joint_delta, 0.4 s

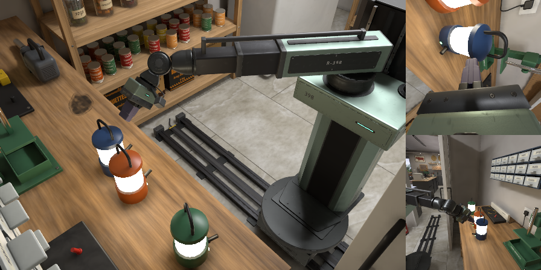R joints 37 103 103 37 -52 -141, 678 -357 1069, 78 2 -63, 63 1 78, 0. Torso joints 714. Camera 1003 357 1751, -46 -52 -72, -75 67 -1

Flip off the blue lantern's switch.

R501499499510505493501 T452
